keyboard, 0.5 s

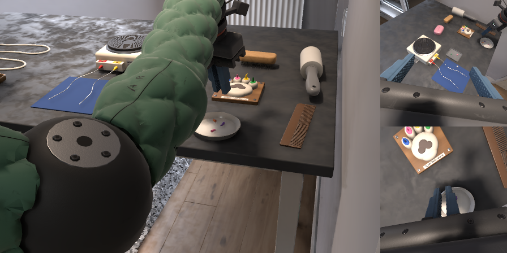R 50 373 791, 19 96 22, 80 -2 -59, 10. L -374 174 973, 81 56 17, 15 8 -99, 110. Camera 444, -2 51 86, 100 4 0

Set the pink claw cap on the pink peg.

R> a31 f29 s66 i3 e6 l1
